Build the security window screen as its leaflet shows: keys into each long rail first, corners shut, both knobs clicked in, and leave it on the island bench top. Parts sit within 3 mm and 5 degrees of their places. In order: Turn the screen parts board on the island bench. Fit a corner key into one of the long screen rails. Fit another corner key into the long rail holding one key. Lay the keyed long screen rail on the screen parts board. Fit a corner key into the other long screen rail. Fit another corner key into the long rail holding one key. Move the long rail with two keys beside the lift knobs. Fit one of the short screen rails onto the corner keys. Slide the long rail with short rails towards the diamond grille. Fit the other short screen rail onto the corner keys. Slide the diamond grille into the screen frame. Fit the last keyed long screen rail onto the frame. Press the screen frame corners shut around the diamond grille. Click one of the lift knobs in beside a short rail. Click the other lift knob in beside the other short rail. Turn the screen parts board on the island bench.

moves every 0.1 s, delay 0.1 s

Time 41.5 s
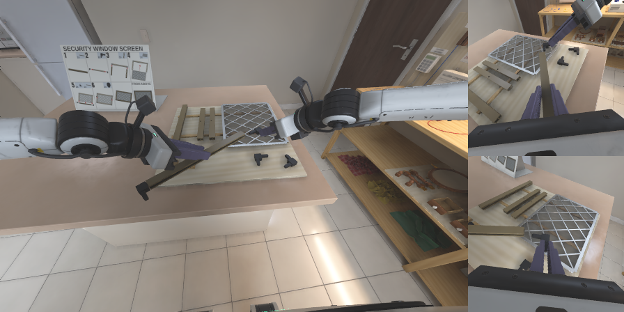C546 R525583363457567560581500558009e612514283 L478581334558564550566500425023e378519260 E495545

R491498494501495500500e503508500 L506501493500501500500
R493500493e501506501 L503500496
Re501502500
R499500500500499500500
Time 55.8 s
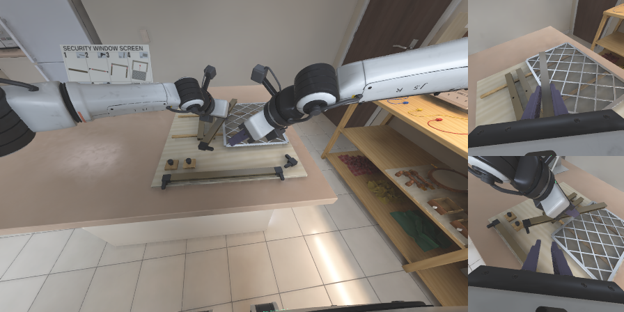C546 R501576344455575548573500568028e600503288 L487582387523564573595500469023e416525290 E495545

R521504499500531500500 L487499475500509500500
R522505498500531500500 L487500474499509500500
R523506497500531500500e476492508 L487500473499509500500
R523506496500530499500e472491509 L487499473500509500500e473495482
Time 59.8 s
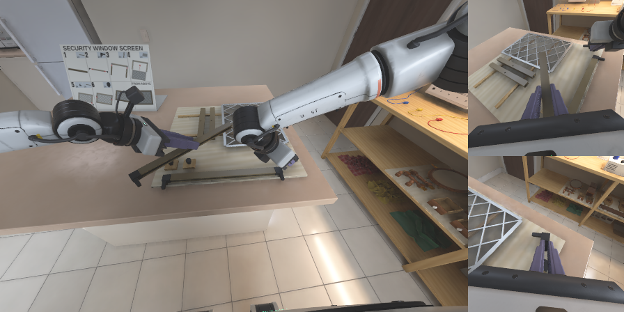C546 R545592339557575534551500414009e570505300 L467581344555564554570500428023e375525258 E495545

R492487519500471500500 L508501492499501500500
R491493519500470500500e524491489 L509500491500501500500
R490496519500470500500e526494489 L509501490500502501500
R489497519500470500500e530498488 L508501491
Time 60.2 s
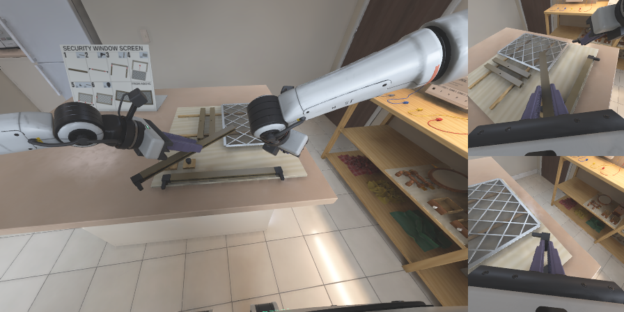C546 R542586346540574554581500441009e579500296 L471581341556564553568500427023e376523258 E495545

R489497518500470501500e537508489 L509501491500501500500
R489497517500469501500e542516488 L509500491500501499500
R489497516501469501500e539516486 L509500491
R489497515501470500500e537520486 L507501492500501500500
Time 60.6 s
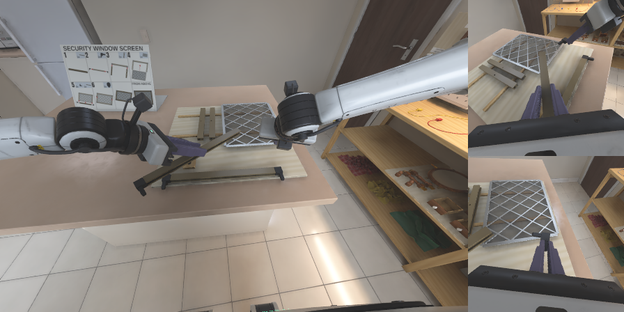C546 R537585354511575565599500483009e595503291 L474581337557564552567500426023e376523259 E495545

R489497515500470500500e532519486 L507501493
R489497515500470500500e524512486 L506501494500501500500
R489497513500470501500e520513488 L505500494500501500500
R488497510500471501500e515516493 L504500494
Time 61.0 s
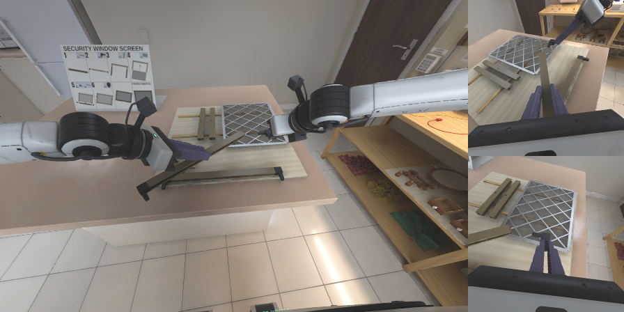C546 R532584361481575564596500528009e608509285 L477582334558564551566500425023e377523260 E495545

R487497506500475500500 L504500496500501500500
R485497502501480500500 L504501497
R485498496501488500500 L503500497
R488499493501495500500 L502500497
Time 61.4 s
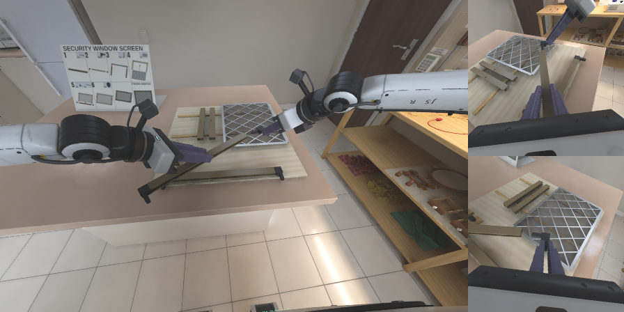C546 R526582363459575552579500562009e612514283 L479582332558564550565500424023e377524260 E495545

R493500494
hold
hold
hold
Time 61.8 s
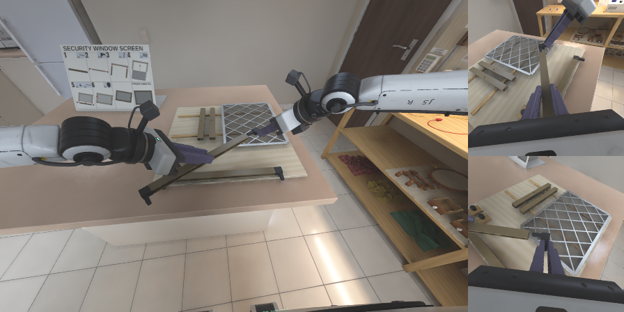C546 R523582361456574551576500565009e611514284 L480582331558564550565500424023e377524260 E495545

L500499500
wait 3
R497500498
R495500496499499499500
R494499495
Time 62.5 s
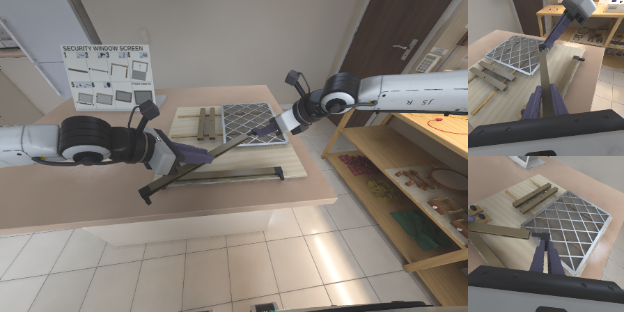C546 R522582361457574551576500565009e611514284 L480582331558564550565500424023e377524260 E495545

R494499495500500500500
R496500497
hold
R500500500 L500500500
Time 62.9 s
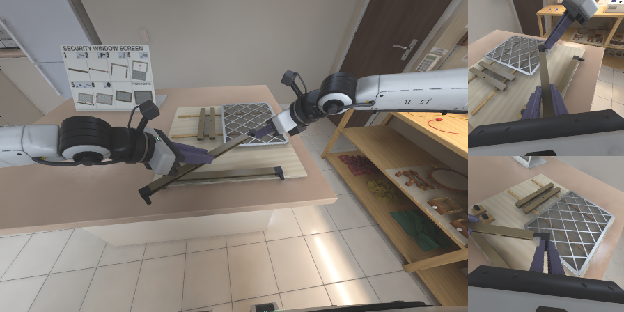C546 R520582359457575550576500565009e610513285 L480582331558564550565500424023e377524260 E495545

hold
R500500499
R496500496
R492500493
R490500492
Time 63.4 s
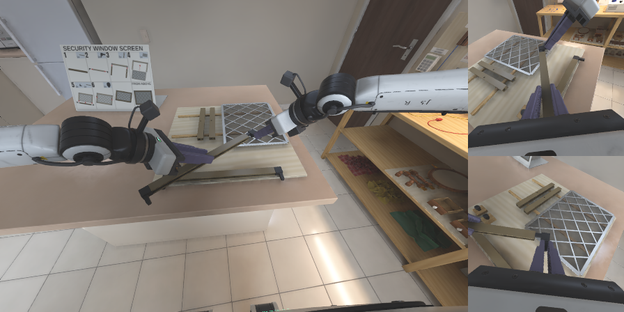C546 R519582358457575551576500565009e610513285 L480582331558564550565500424023e377524260 E495545

R491500493500500500511e496495502
R495500496
hold
R500501499
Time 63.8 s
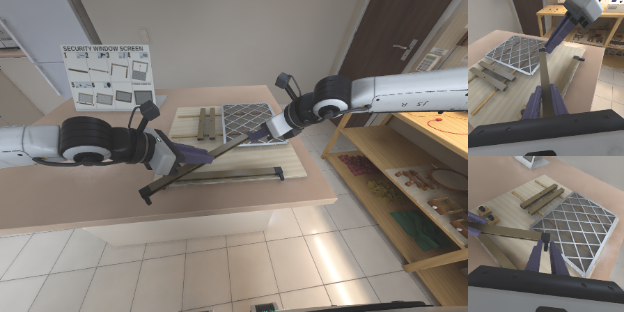C546 R516582356457575551576500565020e608512286 L480582331558564550565500424023e377524260 E495545

hold
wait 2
B505500504
B517500516
B532501531
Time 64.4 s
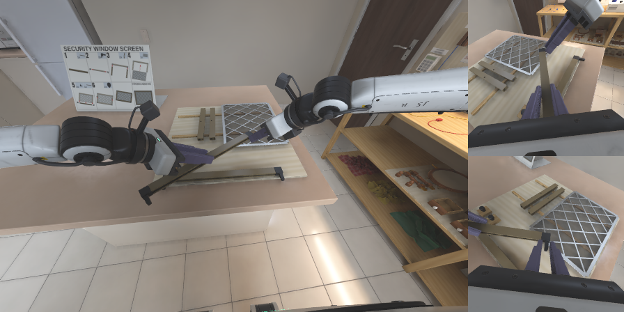C545 R516582356457574551576500565020e608512286 L480582331558564550565500424023e377524261 E495545

B540502539
R498502502 L498501501 B539501537
L499499499 B527500525
R501498498 L501498498 B510500510
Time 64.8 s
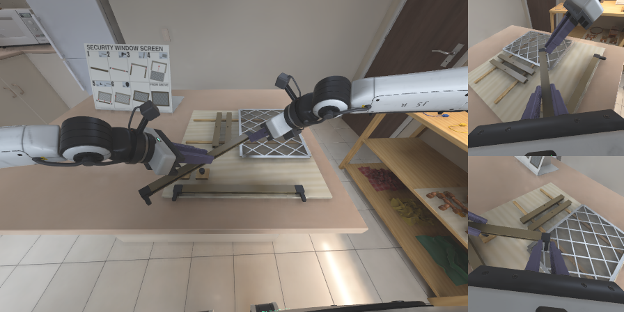C546 R516583356457575550576500565020e608512287 L480582331559564550565500424023e377524260 E495545

L502498498
hold
R501500500
hold
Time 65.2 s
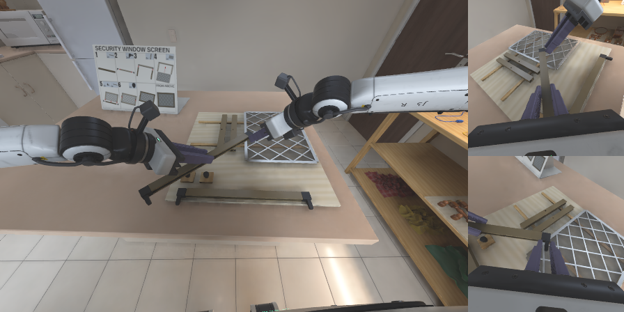C545 R516582356457575551576500565020e608512286 L480582331558564550565500424023e377524261 E495545

hold
hold
hold
R505489494500499499500
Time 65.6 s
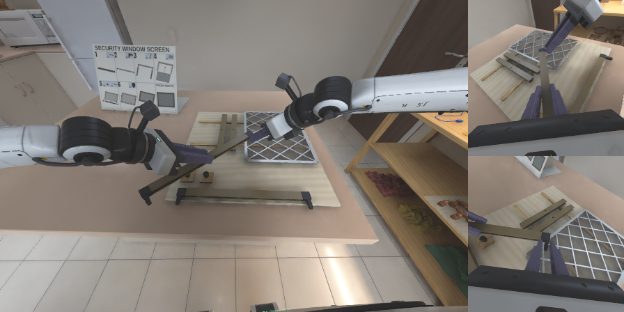C546 R516582356457575551576500565020e609512286 L480582331558564550565500424023e377524260 E495545

R508479489501496498500
R504479492503487494500
R497488498504477488516
R492496504504473486500 L501501501500501500500
